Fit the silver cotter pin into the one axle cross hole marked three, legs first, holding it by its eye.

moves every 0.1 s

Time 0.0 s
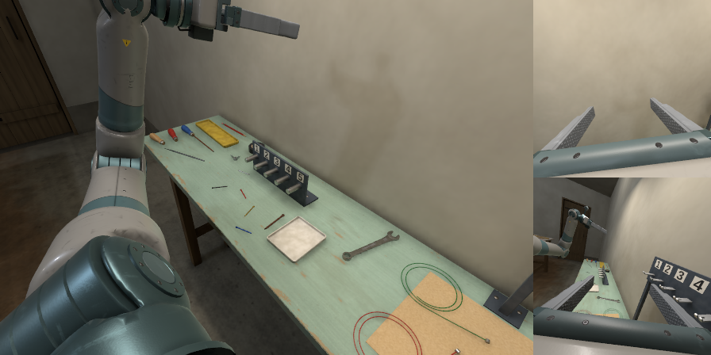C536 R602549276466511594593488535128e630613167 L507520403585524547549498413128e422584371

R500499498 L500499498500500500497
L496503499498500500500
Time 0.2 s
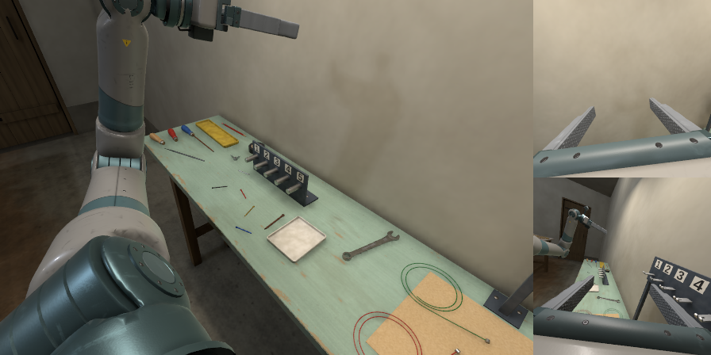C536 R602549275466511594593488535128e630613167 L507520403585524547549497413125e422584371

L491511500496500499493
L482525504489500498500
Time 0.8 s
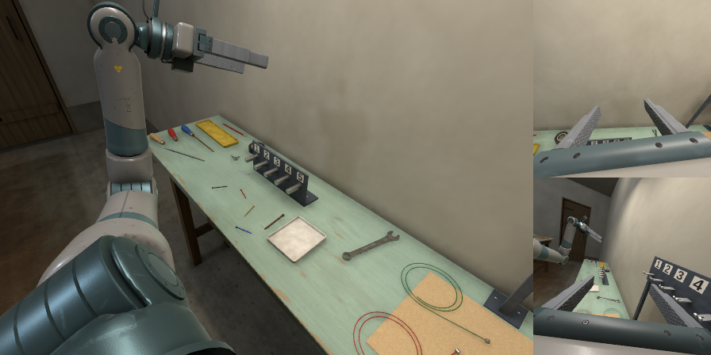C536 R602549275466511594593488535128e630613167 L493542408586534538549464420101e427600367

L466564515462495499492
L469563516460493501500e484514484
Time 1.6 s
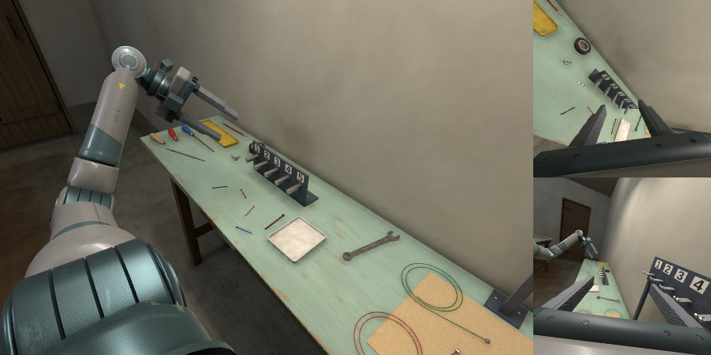C536 R602549276466511594593488535128e631614167 L475585422577563507563422497073e406599355

L489537513472488507500
L492526509480490506500
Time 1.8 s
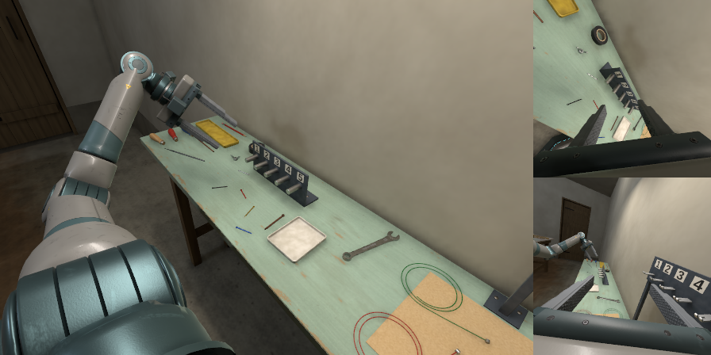C536 R602550276467511594593488535128e630614167 L473592424574567501566426515073e404594355

L494517505487493505500
L497508502493496503500
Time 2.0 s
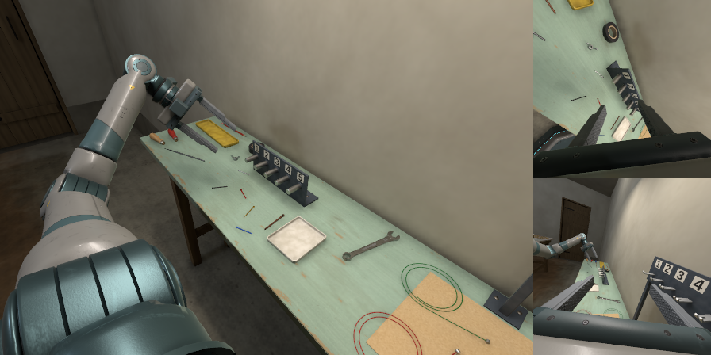C536 R602550276466511594593488535128e630614167 L472595425573569499567430523073e404593356

hold
hold
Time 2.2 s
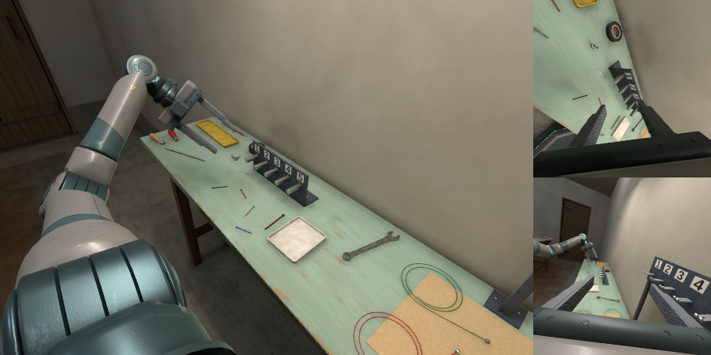C536 R602550276466511594593488535128e630614167 L472595425572569498567430525073e404592356

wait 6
L500498498
L500497497
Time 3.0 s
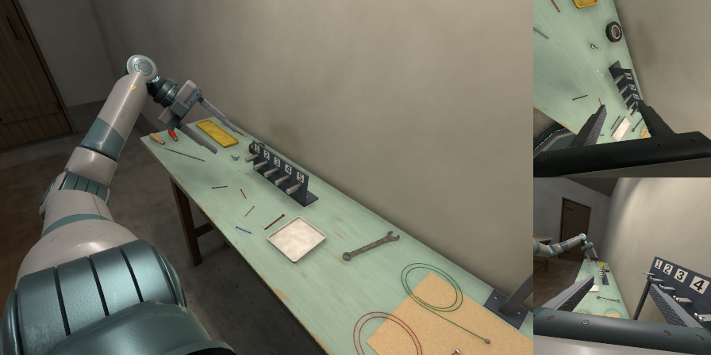C536 R602550276466511594593488535128e630614167 L472595425572569498567430525073e404592356

hold
hold
hold
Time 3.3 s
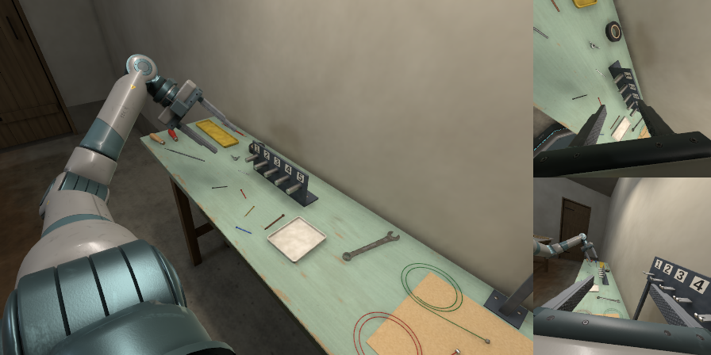C536 R602550276466511594593488535128e630614167 L472595425572569498567430525073e404592356

L501505501498499501497
L503512505494497502489
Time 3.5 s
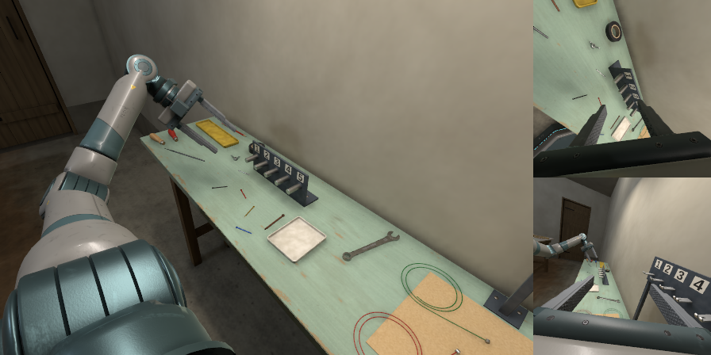C536 R602550276466511594593488535128e630614167 L472596425572569498568431525070e404592356

L506523510486493505500
L507530514480489508492
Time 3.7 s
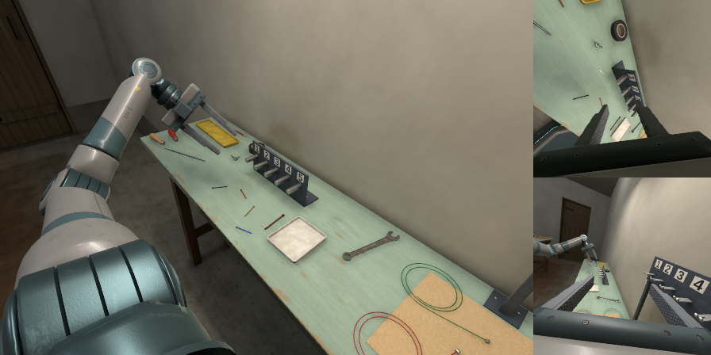C536 R602550276467511594593488535128e631614167 L474599427570571495568434532062e404590358

L506532515477487510500
L504530513477487511500e505452518
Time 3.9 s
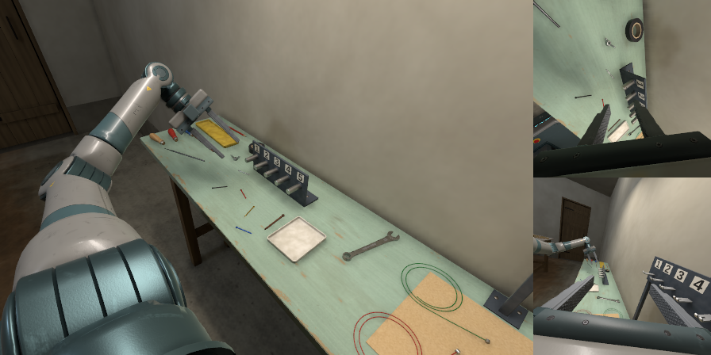C536 R602550276467511594593488535128e630614167 L475606430566574489569445547054e405584360

L502524511481488510493e504447516
L500517507486490508500e504448514
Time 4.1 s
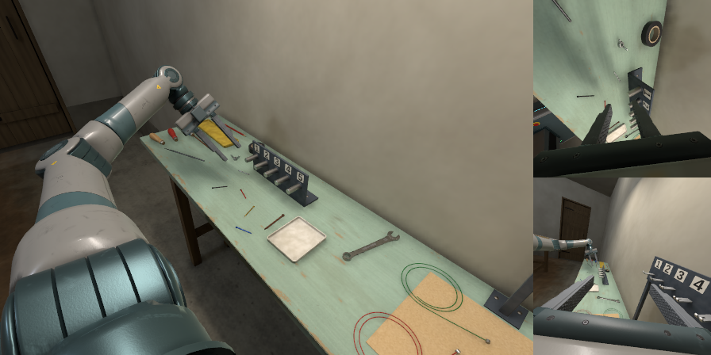C536 R602549275467511594593488535128e630613167 L476611432562577484568457559047e406574364

L500511504490493506500e506449511
L500508503492494505500
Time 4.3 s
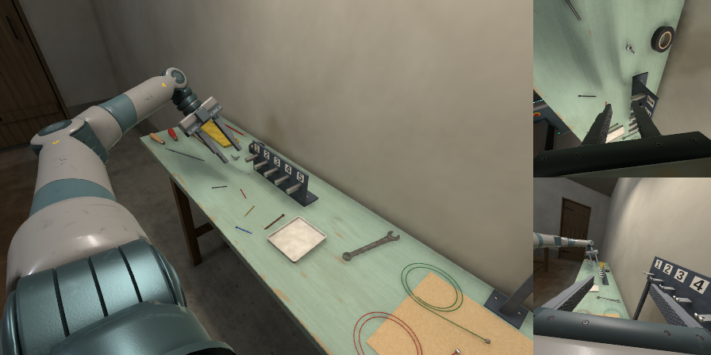C536 R602549275467511594593488535128e631613167 L476613433560578481567464565047e407565366

L499508503493494505500e518430512
L498507504493493505500e527436514
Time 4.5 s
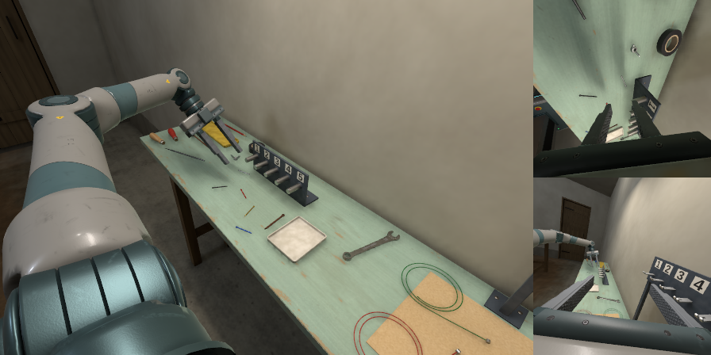C536 R602549275467511594593488535128e631613167 L476615434558578479566469569047e409552368

R500499498 L500508505493494505492e532457514
L503510505492493506500e536474517
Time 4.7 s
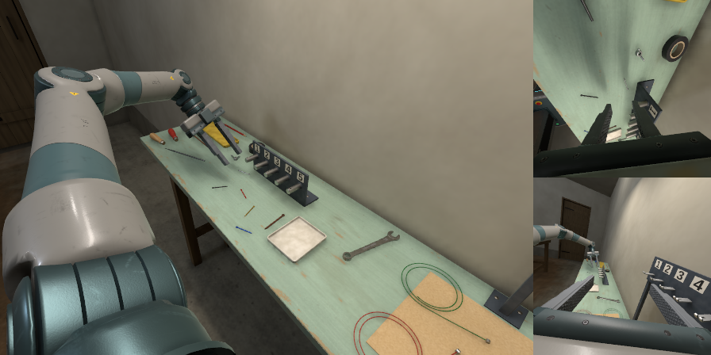C536 R602549275467511594593488535128e630613167 L476617435557579478564475573042e415543370

L504512505490492507500e540484518
L505513505489492508500e544491518
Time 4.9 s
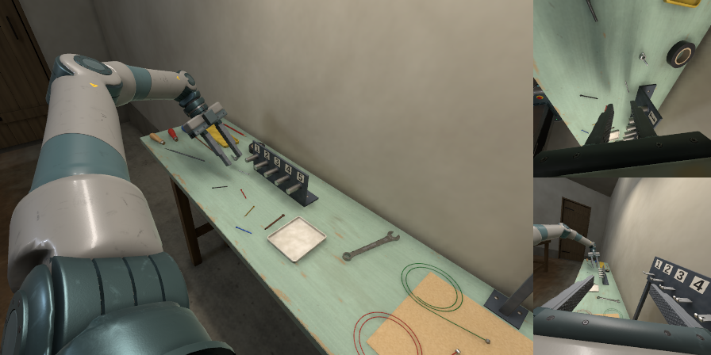C536 R602549275467511594593488535128e630613167 L476619436555580476562480576039e422540373

L507514505490492508497e545498519
L510515505491493508500
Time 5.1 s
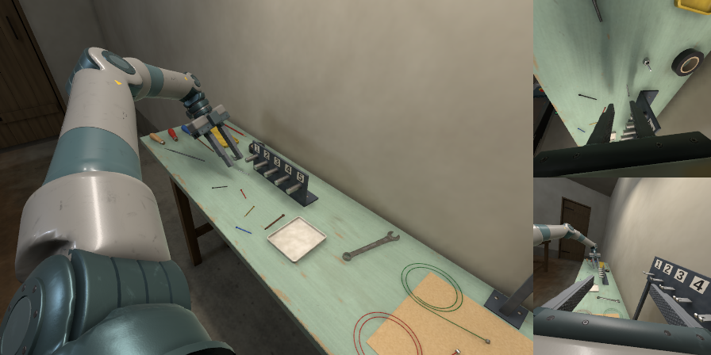C536 R602549275467511594593488535128e630613167 L477622437551581472558491581036e430539376

L512514505493494506500
L511510503496496504500
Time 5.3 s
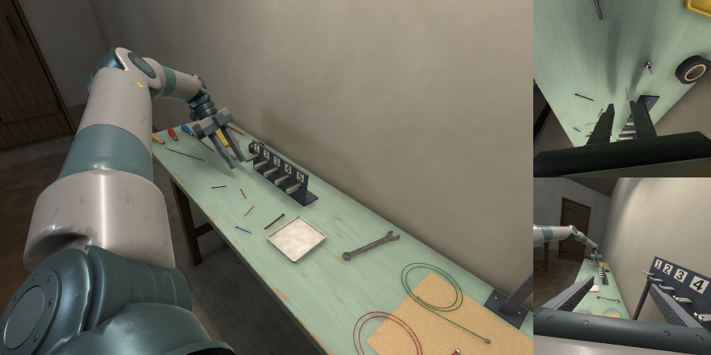C536 R602549275467511594593488535128e630613167 L479625438549582470555498583036e437540379

L507506501
hold
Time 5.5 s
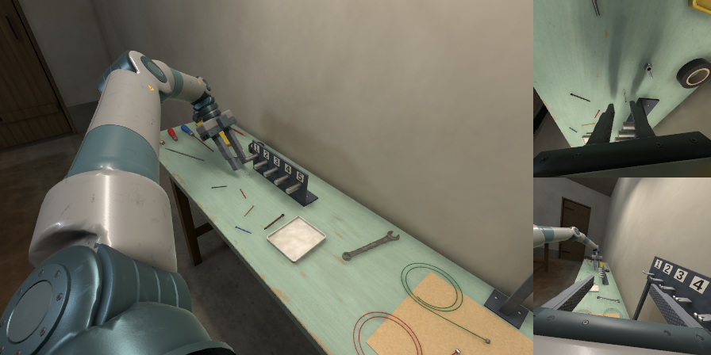C536 R602549275467511594593488535128e630613167 L481627439548582469554500584036e439542380

hold
hold
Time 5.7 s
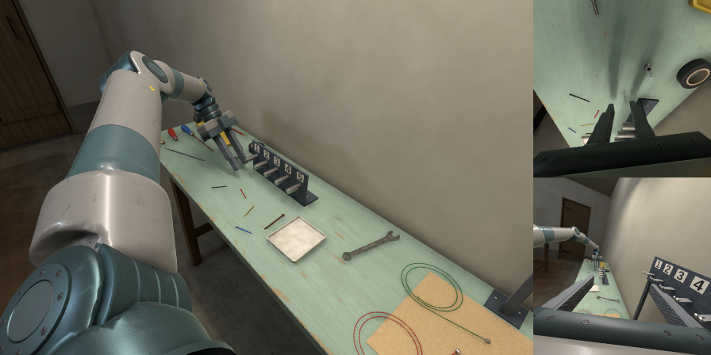C536 R602549275466511594593488535128e631613167 L481627439548582470553500585036e440542380

hold
hold
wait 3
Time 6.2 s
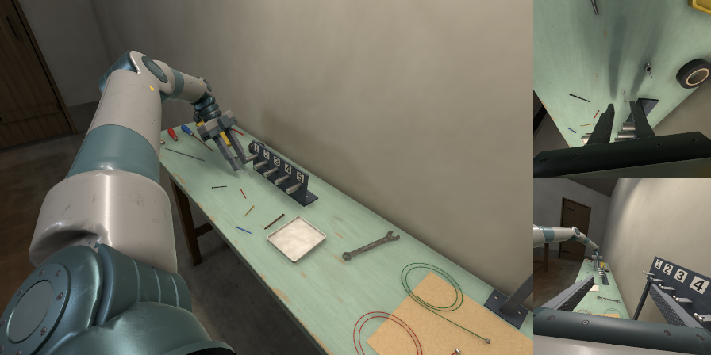C536 R602549275466511594593488535128e630613167 L481627439548582470553500585036e440542380

hold
L507502497500500500491
L514507496500500499482
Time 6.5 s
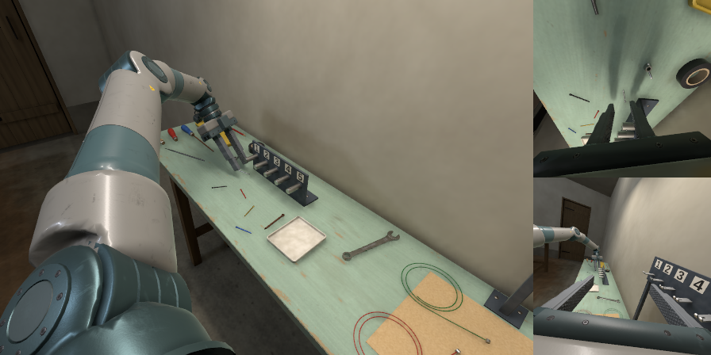C536 R602549275466511594593488535128e631613167 L482627439548582470553500585028e440542380

L518511495
L516512494
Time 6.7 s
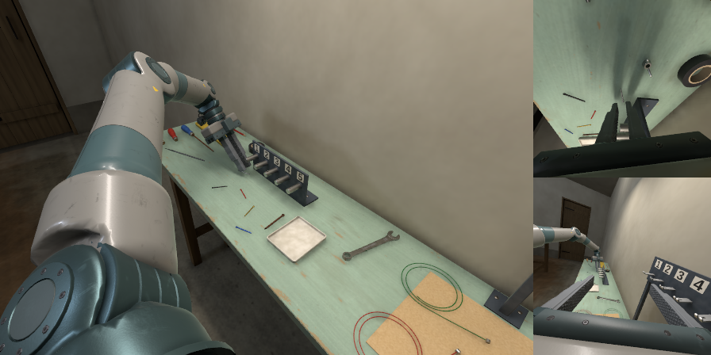C536 R602549275466511594593488535128e630613167 L485629438549582469554500584018e441542381

L512509495
L507506496
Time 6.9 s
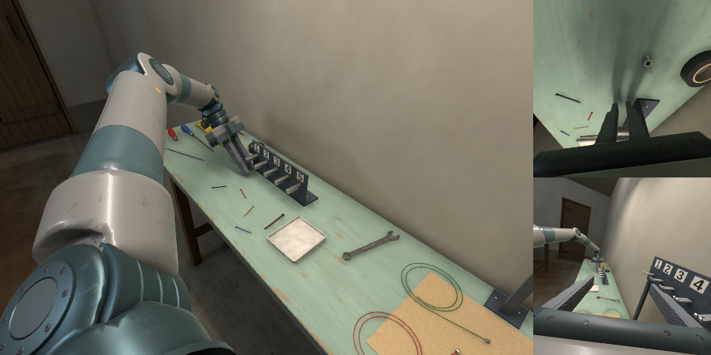C536 R602549275467511594593488535128e630613167 L488632438549582469554500584018e442542381

L503503497
hold
